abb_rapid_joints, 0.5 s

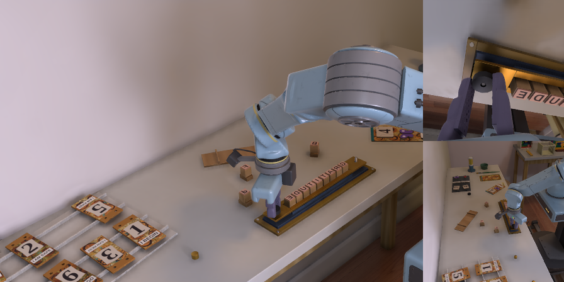R joints -75 58 -61 113 49 64 112, 452 265 42, 0 0 -100, 48 -88 0, 23. Torso joints 500. Camera -297 951 788, 70 -51 -50, -63 -77 -11
MoveAbsJ [-75.0,58.3,-61.4,112.6,48.8,63.9,112.4], vmax, fine, tool0;
g_MoveTo 22.8;
Set_torso [499.5];

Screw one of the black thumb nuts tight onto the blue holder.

MoveAbsJ [-81.4,68.3,-73.8,114.6,53.2,78.6,160.9], vmax, fine, tool0;
g_MoveTo 0.0;
